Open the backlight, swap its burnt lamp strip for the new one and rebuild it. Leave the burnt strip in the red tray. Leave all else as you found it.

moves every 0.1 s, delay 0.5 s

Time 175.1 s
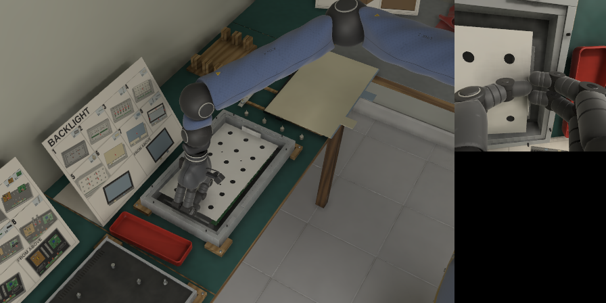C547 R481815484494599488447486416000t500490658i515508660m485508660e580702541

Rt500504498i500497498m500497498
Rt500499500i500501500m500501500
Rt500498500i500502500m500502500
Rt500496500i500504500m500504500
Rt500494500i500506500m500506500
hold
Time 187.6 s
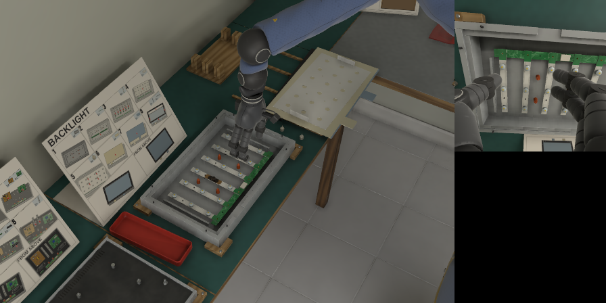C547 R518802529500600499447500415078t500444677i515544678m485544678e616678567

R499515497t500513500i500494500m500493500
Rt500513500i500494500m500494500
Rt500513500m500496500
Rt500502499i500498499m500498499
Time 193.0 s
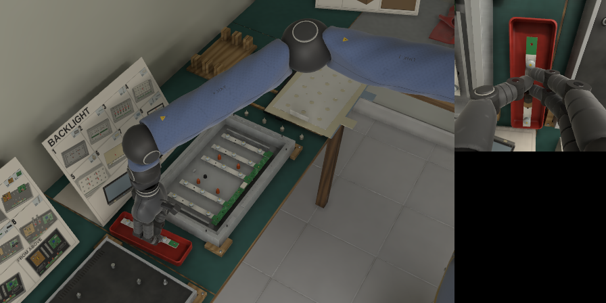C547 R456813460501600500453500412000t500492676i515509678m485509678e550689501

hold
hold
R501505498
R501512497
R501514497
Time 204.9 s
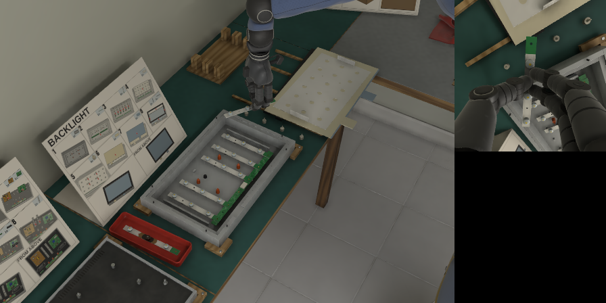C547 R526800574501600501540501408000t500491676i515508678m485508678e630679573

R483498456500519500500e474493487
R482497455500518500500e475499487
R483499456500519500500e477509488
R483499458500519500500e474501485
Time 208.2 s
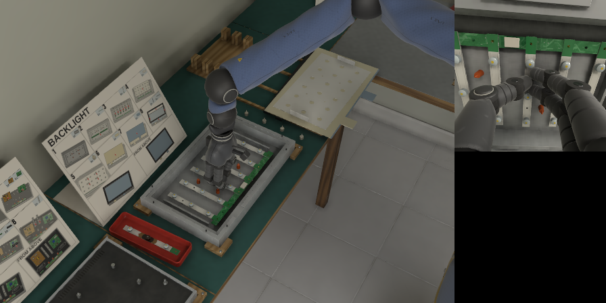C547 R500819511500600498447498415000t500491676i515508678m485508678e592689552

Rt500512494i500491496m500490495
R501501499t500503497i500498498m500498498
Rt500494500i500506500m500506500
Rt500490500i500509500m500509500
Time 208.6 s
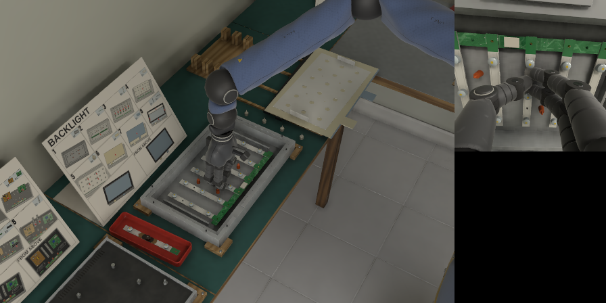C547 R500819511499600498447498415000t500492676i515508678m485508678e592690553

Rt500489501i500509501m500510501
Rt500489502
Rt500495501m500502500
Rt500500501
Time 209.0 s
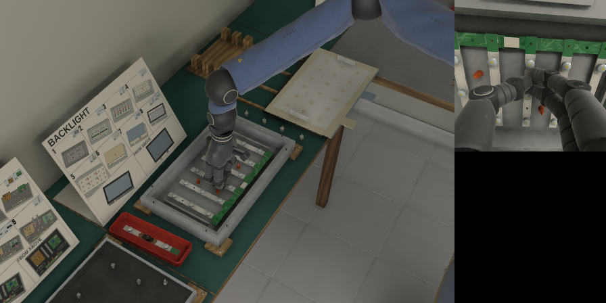C547 R500819511499600498447498415000t500491676i515508677m485508678e592690553

Rt500502500
hold
R500497499
R500494499
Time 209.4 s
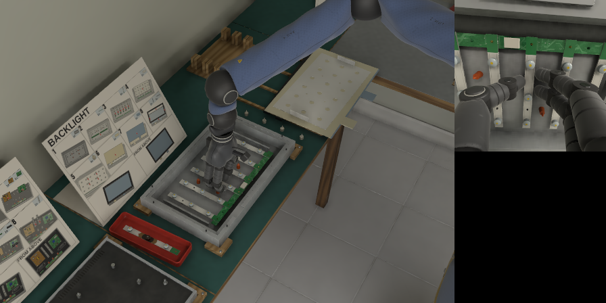C547 R500820511500600498447498415015t500480676i515517678m485518678e592690552

R500490498
R500484498
R500477499
R500467499e502482502
R500465498e502479502
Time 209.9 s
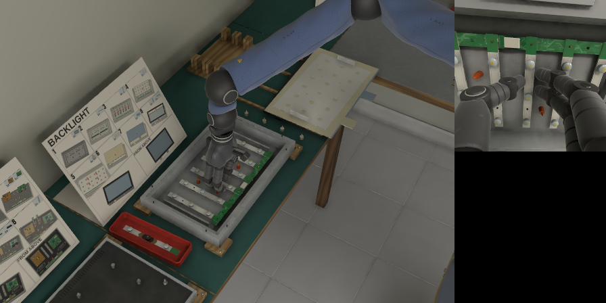C547 R500819511500600498447498415014t500481677i515517678m485517678e592690552

R500468499
R501479499
R500489499
hold
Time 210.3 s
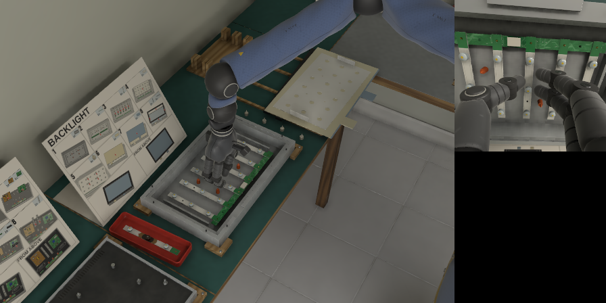C547 R500812511499600499447498415014t500481677i515517678m485517678e593687553

hold
hold
Rt500497501i500503501m500503501
Rt500479507i500521506m500521506
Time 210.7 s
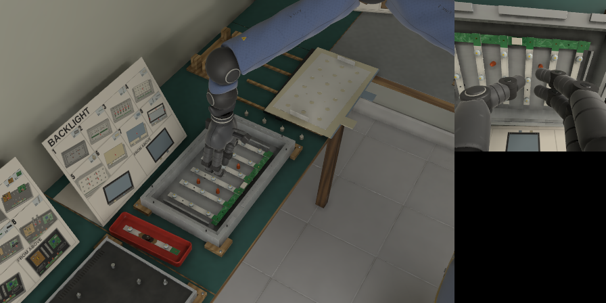C547 R500801511499600499447498415014t500481677i515517678m485517678e594679554

Rt500453507i500541506m500541506
Rt500443501i500559501m500559501
Rt500452494i500549495m500549495
Rt500471493i500535493m500535493
Rt500483495
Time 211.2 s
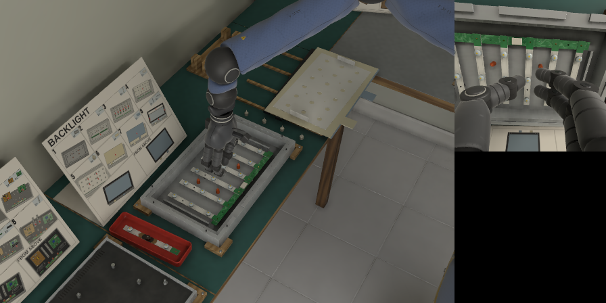C547 R500801511500600499447499415014t500481677i515518678m485518678e594679554

Rt500491497
hold
R504499503t500509500i500492500m500492500
R511499509t500513500i500488500m500488500
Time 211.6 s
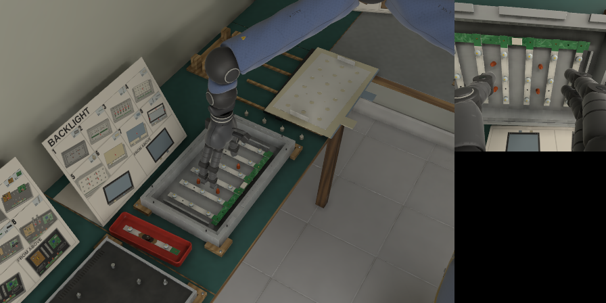C547 R500801511500600499447499415128t500424682i515574683m485574683e594679554

R521500519t500512500i500489500m500489500
R530501527499500500500t500509499i500490499m500490499
R538502535499501500500t500507500i500490500m500489500e541501526
R542503539499501501500t500506500i500489500m500489500e547500527
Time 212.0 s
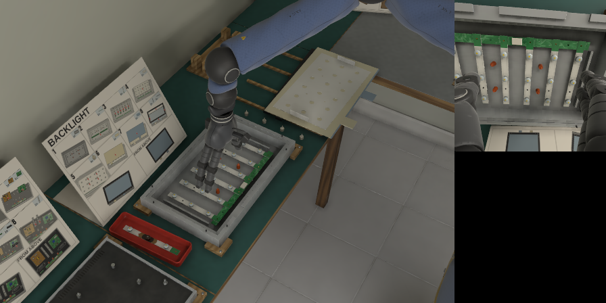C547 R500801511500600499447499415152t500407676i515590678m485590678e594679554

R544503542t500506500i500489500m500488500e550502526
R544502542499500500500t500507500i500489500m500489500e549502523
R544502541t500507500i500489500m500489500e549501521
R544502543499501500500t500508500i500489500m500488500e549501518
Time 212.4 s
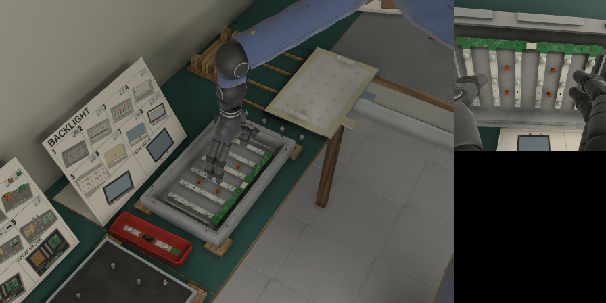C547 R508802519499600498447498415132t500422677i515576679m485576678e603679560

R544504542t500509500i500489500m500488500e552503518
R544503543t500509500i500489497m500488496e549505514
R545502543500501500500t500509500i500488492m500488490e549501512
R545503542499501500500t500509500i500488486m500487483
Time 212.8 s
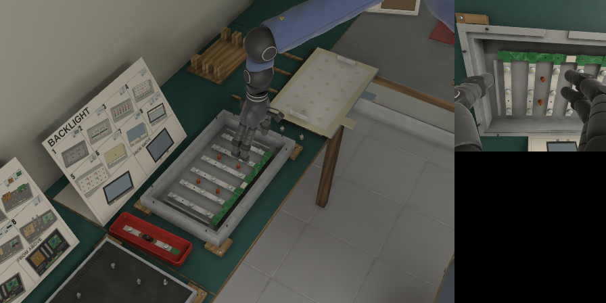C547 R526804536498600497446496416110t500430677i515563678m485562678e623679570

R543502541t500509500i500488485m500489486
R540503537500500501500t500511493i500489490m500490492
R531503529500500501500t500512488i500490495m500490497e532502503
R522505521t500512484i500491499m500487500
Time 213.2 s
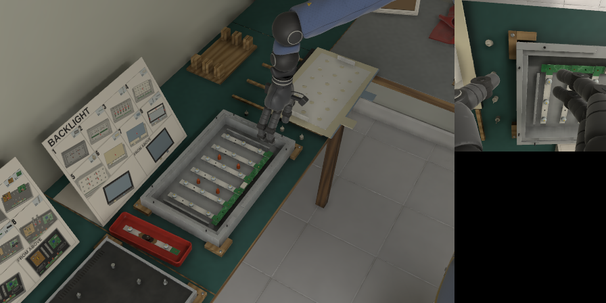C547 R544805554498600496446495416086t500440677i515549678m485547677e645679577

R512505512t500512488i500487500m500489500
R505502504t500509493i500495500m500495500
Rt500507498i500494500m500496500
Rt500505500
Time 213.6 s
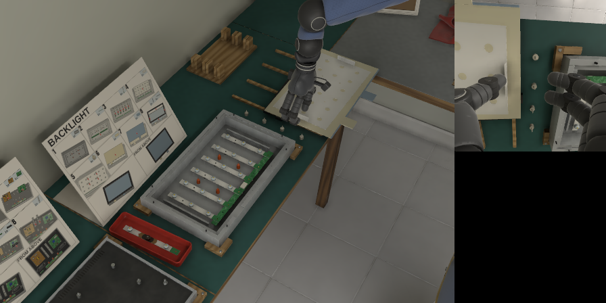C547 R562807571497600494445494417058t500452676i515533662m485532661e666680581

Rt500505500m500498500
Rt500508500
hold
Rt500506500
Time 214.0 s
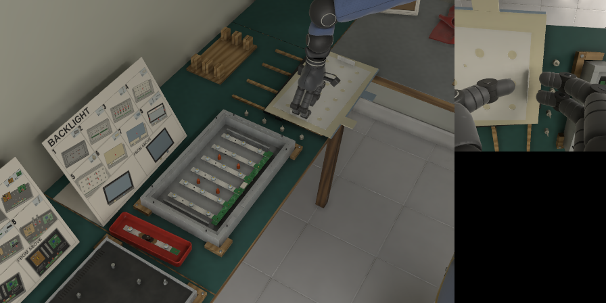C547 R568809578496600494445493417030t500468659i515521661m485520660e672680581

R500502498t500505500i500497500m500497500
R500510498t500504500
R501516498t500501499i500498499m500498499
R501518499t500505497i500495498m500495498
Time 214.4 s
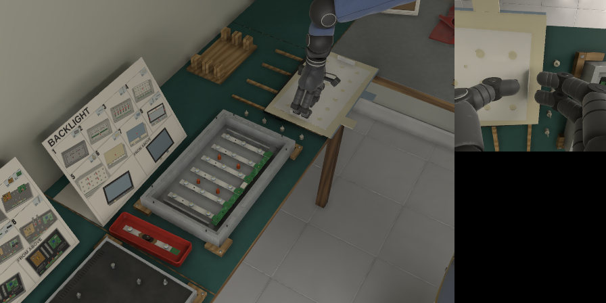C547 R568809578496600494445493417021t500474659i515518660m485518660e672680581

R500516499500501500500t500501499i500498499m500498499
R500512499t500504498i500496498m500497498
R500507498t500499502i500502501m500502501
Ri500502501
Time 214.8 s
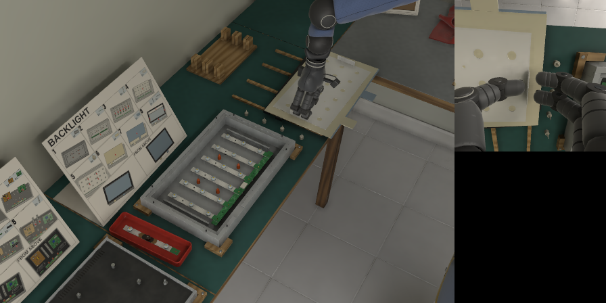C547 R568811578497600494445493417012t500481659i515516661m485516660e671681581

hold
hold
Rt500506500i500495500m500495500
Ri500495500m500495500
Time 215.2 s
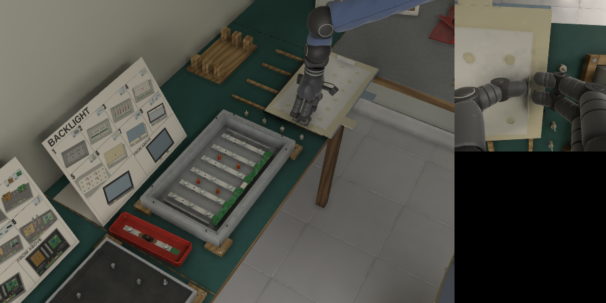C547 R568819578497600494444493417006t500484657i515513659m485513659e669685581

Ri500495500m500495500
Rt500504500i500495500m500495500
Rt500505496i500496498m500495497
Rt500512491i500491494m500490493
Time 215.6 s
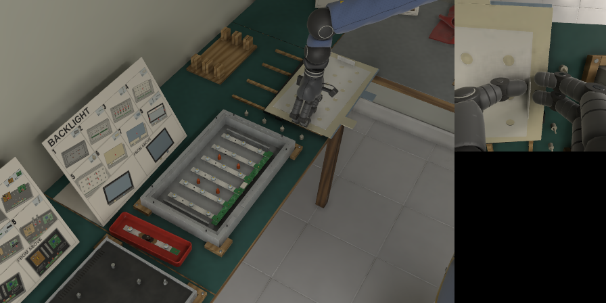C547 R568820578497600494444493417008t500484659i515515660m485514660e669685581

Rt500518486i500487491m500485490
Rt500516487m500486491
R500498499502500499500t500518488i500485492m500485492
R500497499503499499500
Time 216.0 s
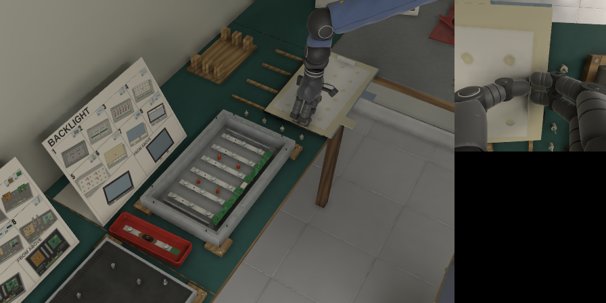C547 R568819578497600494444493417000t500489659i515509660m485510661e669685581

R500495498503499498500
R501493499504500498500i500485491m500485491
R500488499
R499480498
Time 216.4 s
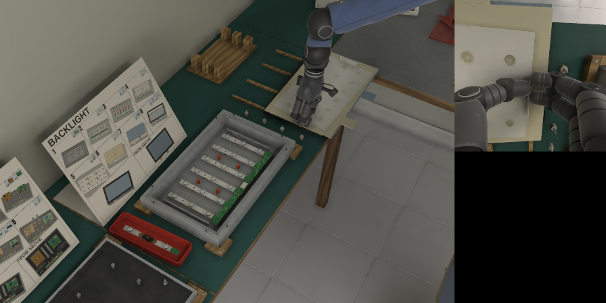C547 R568820578497600494444493417000t500490658i515509659m485509659e669686581

R495472493501500499500e494487499
R487467484e488484499
R476471473e476487497
R469482464e468495496
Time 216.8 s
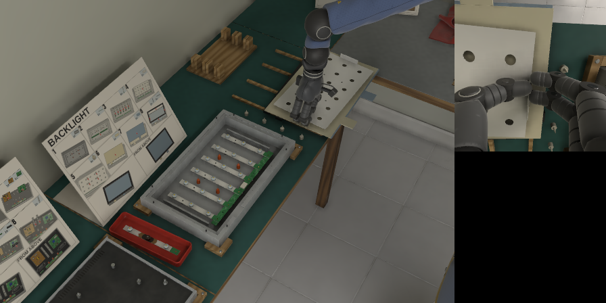C547 R568818578499600499445499417000t500491658i515509660m485508660e667685581

R464493460e459501494
R463497459e458502493
R463498458499499500500e457503491
R464498458e458503490
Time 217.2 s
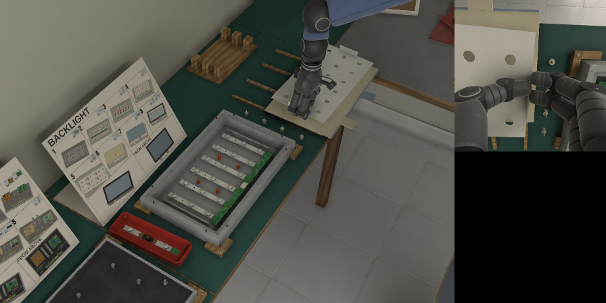C547 R565807574500600500445500417000t500491658i515509660m485508660e666679581

R463498458e456502488
R463498457
R464500457
R464499458
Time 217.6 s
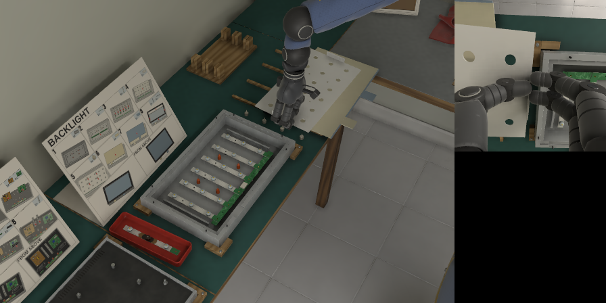C547 R550804558500600500445500417000t500491658i515509660m485508660e650678578

R463498459e457504481
R463498458e456502479
R463498457500499501500e457504477
R463497458e457504476
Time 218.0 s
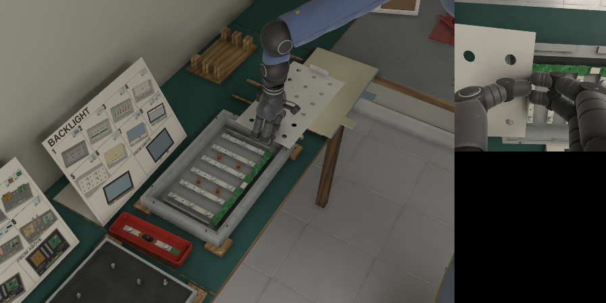C547 R534804541500600499445499416000t500491658i515509660m485508660e632678574

R464499458e457507472
R463497458e458505471
R464500457e458508470
R462496458e460504469
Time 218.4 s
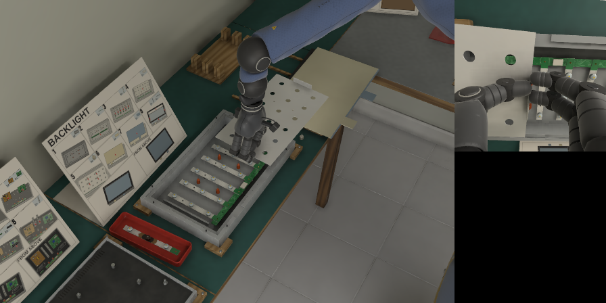C547 R519804524500600499445499416000t500491658i515509660m485508660e614680566

R463500458
R464501458501499500500
R465500460
R468504464
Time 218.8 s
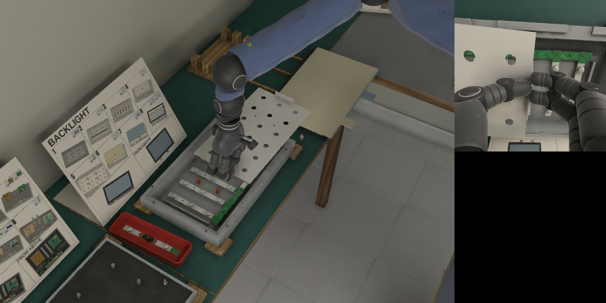C547 R503805507500600499446499416000t500491658i515509660m485508660e596681555

R477510473500500501500e477510474
R489516486e487510485
R498516497e496512495
R501509500
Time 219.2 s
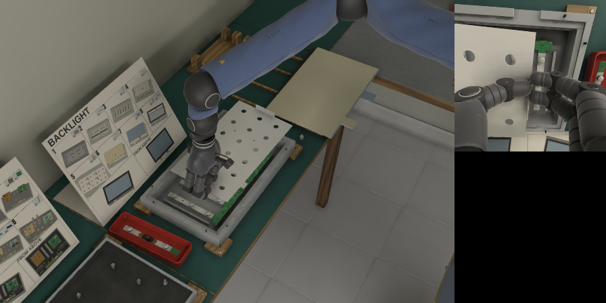C547 R487804490500600499447499415000t500491658i515509660m485508660e579683542

R501505499
R500502498
hold
hold
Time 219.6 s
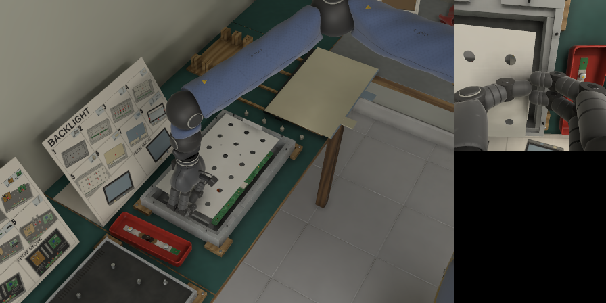C547 R479810481500600499447499416000t500491658i515509660m485508660e569686531

hold
hold
hold
R501499499
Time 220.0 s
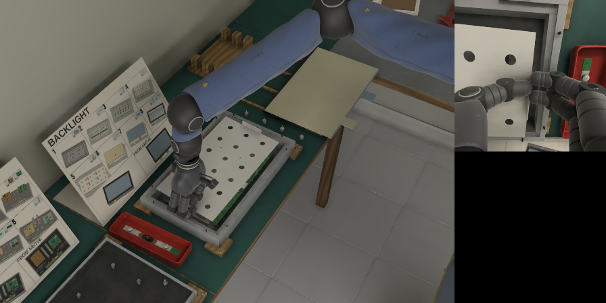C547 R479813481500600498447499415000t500491658i515509660m485508660e569689531

hold
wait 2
R501501500498498501500
R502503501495496502500
R503505502495497502500i500484489
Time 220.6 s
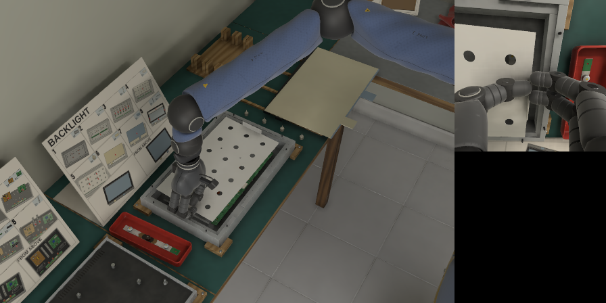C547 R479813481499600499447498415000t500491658i515509660m485508660e569689531

R501506500
R501506498498500501500
R500505498497500502500
R501504499493500505500
R501504499488500507500
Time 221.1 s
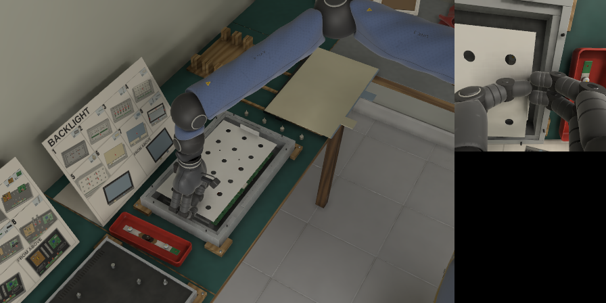C547 R480814482498600494450494414000t500491658i515509660m485508660e571690533

R501504500485500509500
R501503499485500510500
R500501499489500507500
hold
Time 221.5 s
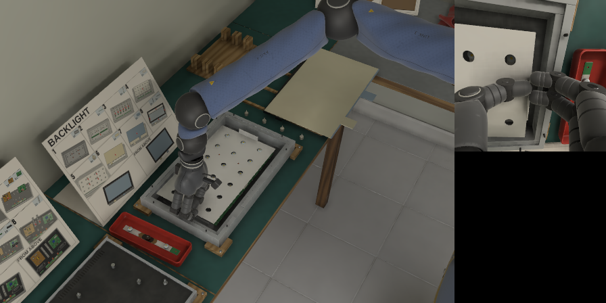C547 R479817481495599490450489414000t500490658i515509660m485508660e574693536

Rt500516488i500485490
hold
R501499498t500514491i500488493m500486492
Rt500505497i500496498m500495498
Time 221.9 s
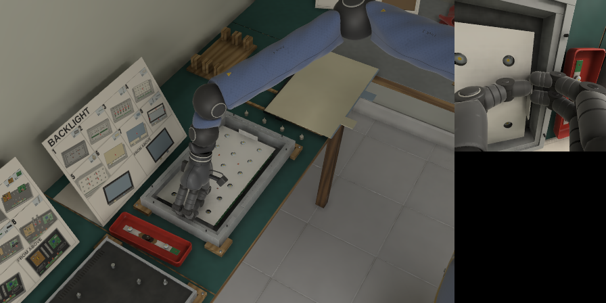C547 R479819481484595472452468418000t500490658i515509660m485511661e586701547

R501499499t500499500i500501500m500501500
R501499500t500498500i500502500m500502500
R501498501t500497500i500504500m500503500
R502496501t500496500i500505500m500504500
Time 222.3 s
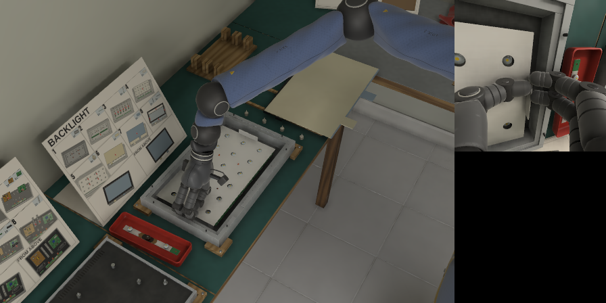C547 R479818481483594470453466419000t500490659i515508660m485510661e589702548

R502492501t500490500i500510500m500509499e502494502
R502485502i500509500
R505478504501498500500
R516479514502492501500
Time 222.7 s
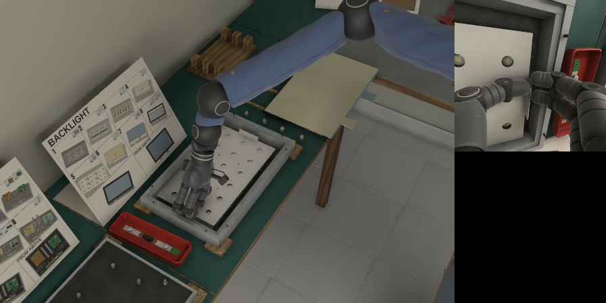C547 R479819481483594470453465419000t500488659i515510660m485512661e589703549

R528484525503485501500
R538491536505480501500e521479518
R544496541506477501500e524478519
R546498543506476501500e526478519
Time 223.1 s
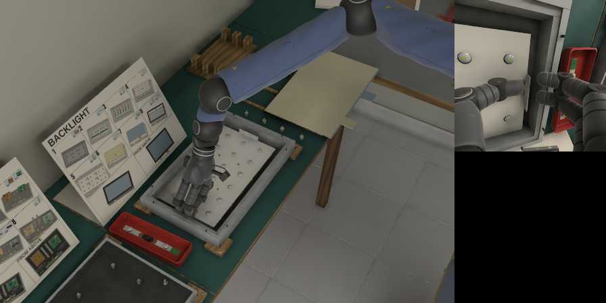C547 R480814482483594469453465419018t500479659i515519660m485520660e590700550

R546499543506476501500
R545498542507475501500
R546499541507475500500
R545498542507476500500e525482512
